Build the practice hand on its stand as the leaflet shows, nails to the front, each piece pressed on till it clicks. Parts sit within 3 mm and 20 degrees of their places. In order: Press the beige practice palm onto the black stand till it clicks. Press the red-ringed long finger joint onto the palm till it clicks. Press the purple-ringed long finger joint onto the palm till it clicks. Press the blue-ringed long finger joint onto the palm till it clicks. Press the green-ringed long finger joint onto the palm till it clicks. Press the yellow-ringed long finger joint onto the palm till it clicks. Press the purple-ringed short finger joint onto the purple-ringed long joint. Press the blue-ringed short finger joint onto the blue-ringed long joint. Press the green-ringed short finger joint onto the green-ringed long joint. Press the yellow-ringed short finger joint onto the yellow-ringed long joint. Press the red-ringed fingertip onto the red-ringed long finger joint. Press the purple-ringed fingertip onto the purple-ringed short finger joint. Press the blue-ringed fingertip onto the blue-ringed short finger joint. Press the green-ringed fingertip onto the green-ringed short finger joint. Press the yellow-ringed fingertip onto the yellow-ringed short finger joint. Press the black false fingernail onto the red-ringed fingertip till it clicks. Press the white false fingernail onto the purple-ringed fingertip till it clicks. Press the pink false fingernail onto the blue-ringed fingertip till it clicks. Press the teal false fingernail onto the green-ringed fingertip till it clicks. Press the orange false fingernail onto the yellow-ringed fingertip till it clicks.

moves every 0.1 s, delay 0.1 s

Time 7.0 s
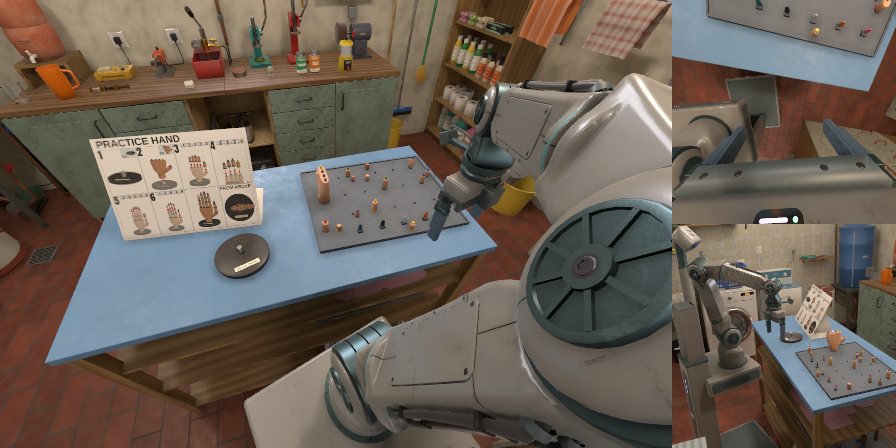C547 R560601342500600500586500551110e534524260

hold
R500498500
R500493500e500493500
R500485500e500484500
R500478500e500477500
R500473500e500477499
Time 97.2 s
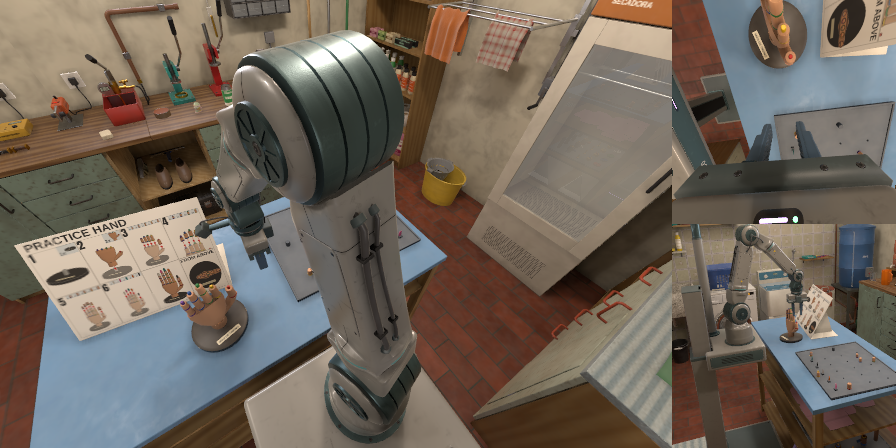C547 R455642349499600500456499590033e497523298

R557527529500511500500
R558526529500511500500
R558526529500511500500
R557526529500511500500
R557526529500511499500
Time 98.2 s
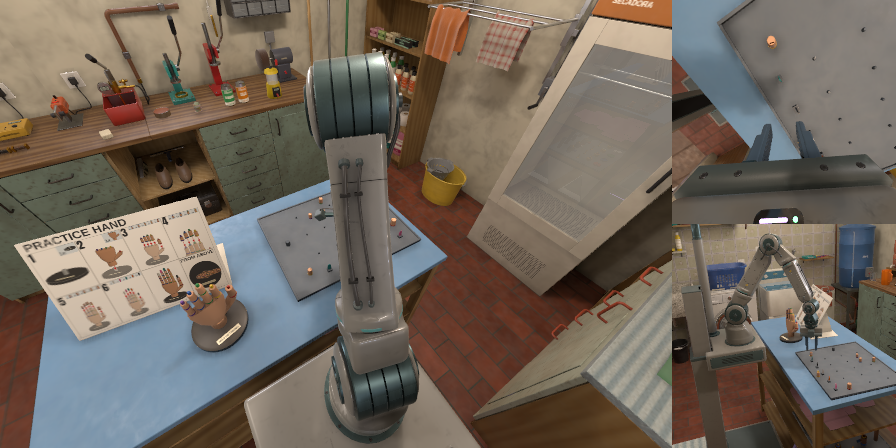C547 R516670379499600500495500600033e508537334

R543520521500508499500
R530514515500506500500
R516506508
R506502503
hold
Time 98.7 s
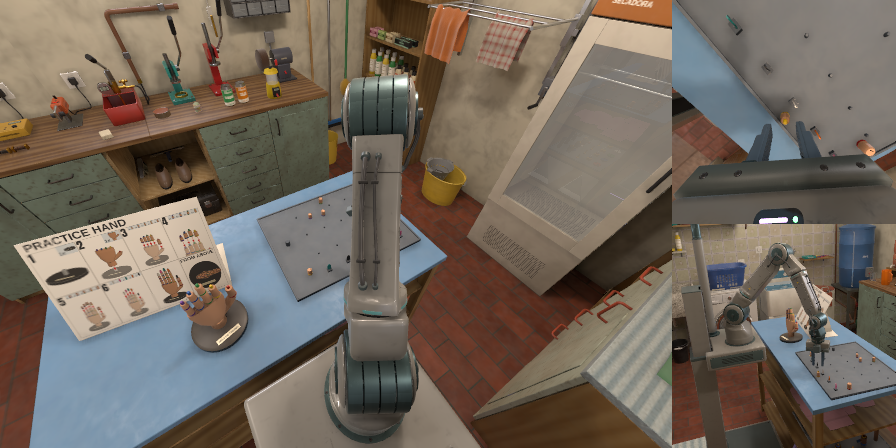C547 R533678387499600500506500600033e516544343

hold
hold
R501508500500500499500
R502516500
R502525500
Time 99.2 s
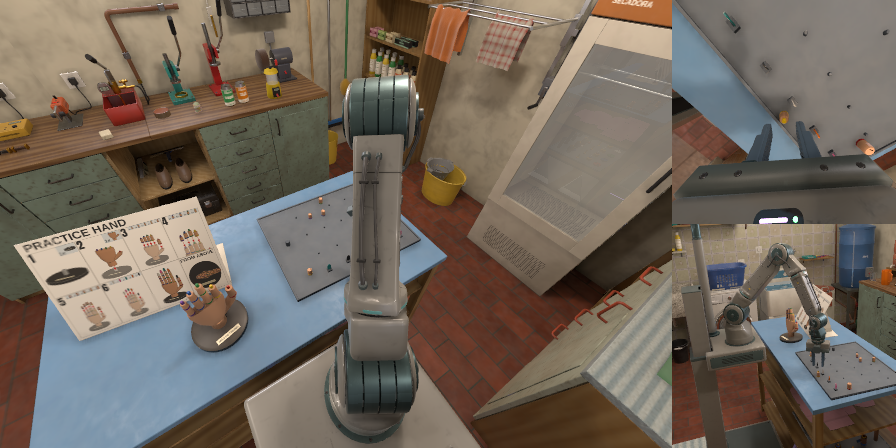C547 R533679387500600500506500600033e516544343

R501528501
R500525500
R500518500
R500509500
hold
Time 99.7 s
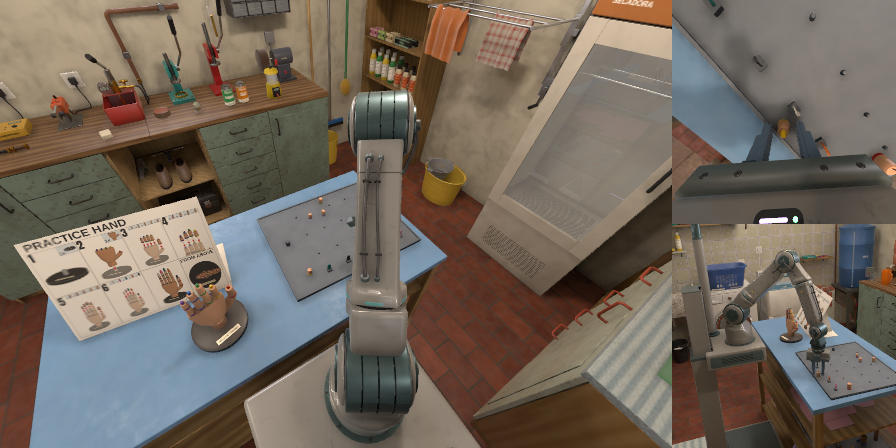C547 R534690387500600500506500600033e518552351

hold
R500499500500500500467
hold
hold
hold
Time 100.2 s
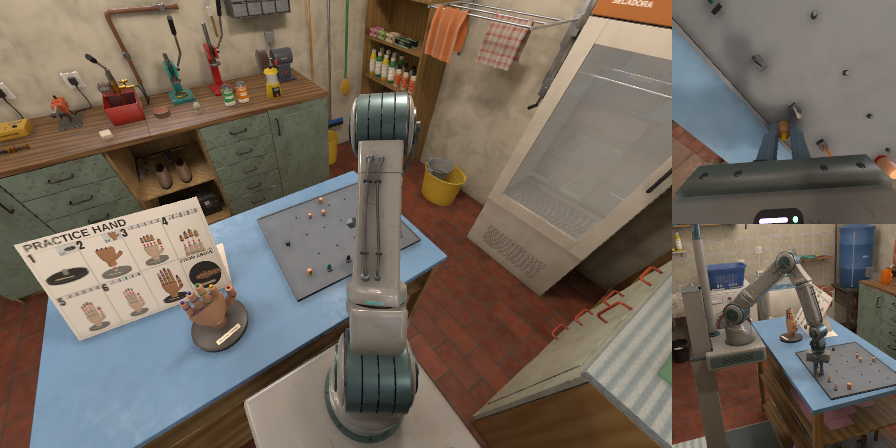C547 R533691387500600500506500600016e519552351

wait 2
R500488500
R497475498500499500500e490482485
R482464491500495500500e481473475
R464464483500490500500e475470468
R449469476500488500500e471472464
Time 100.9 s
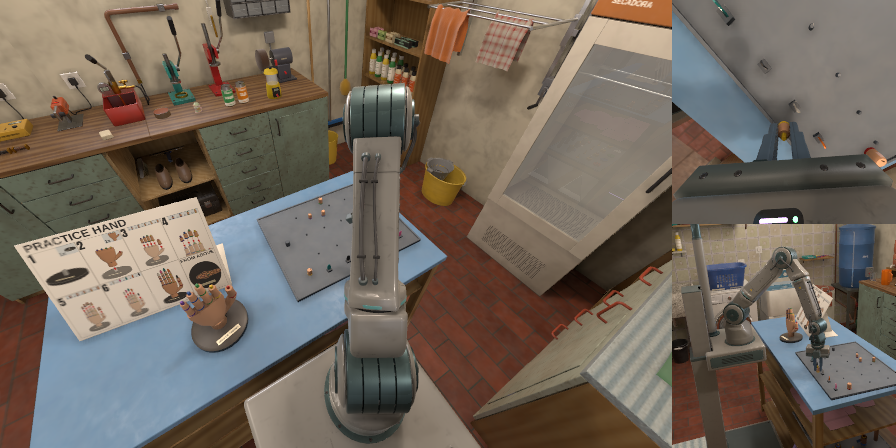C547 R531683386500600500504500600016e515546346

R442474472500487500500e469475464
R439477471499487500500
R438477471499487500500
R439477471499487500500
R439477470500487500500
